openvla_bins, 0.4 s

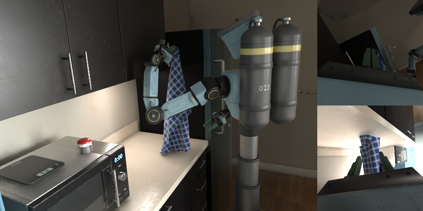R 331 149 1694, -80 60 -9, 35 34 -87, 50. L 89 -343 1486, 61 -46 64, 73 64 -23, 2. Camera 1678, -7 -96 -26

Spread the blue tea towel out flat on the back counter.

126 133 133 129 132 121 109 152 157 130 121 151 136 6
